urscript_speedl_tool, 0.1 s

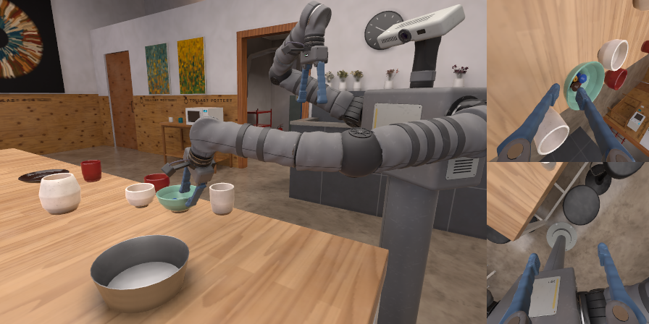R 227 16 936, 0 100 0, -26 0 97, 124. L -168 292 774, -33 81 48, -47 -59 66, 36. Camera 367, 0 24 97, 100 1 0

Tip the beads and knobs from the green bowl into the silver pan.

speedl(in_tool([0.000, 0.000, 0.000, 0.00, 0.00, 0.00]), a=5) # right
rq_move(0) # right
speedl(in_tool([0.004, -0.012, 0.071, 0.00, 0.00, 0.00]), a=5) # left
rq_move(181) # left
